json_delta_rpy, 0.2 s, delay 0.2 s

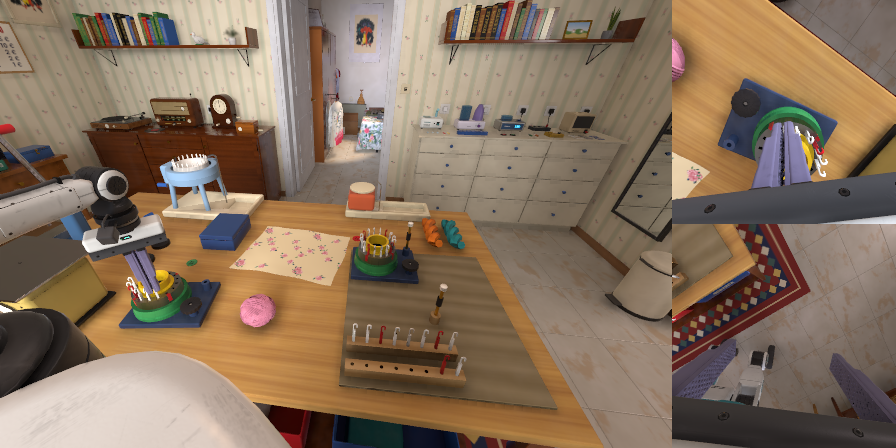R 432 -250 384, 0 0 -100, 0 -100 0, 128. L 143 694 120, 0 0 -100, -99 17 0, 3. Base. Head 46 32. Camera 133 64 573, 59 61 -52, 72 -70 0

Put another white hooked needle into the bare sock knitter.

{"left": {"position": {"x": -0.1, "y": 0.0, "z": -4.5}, "grip": 0.00}}
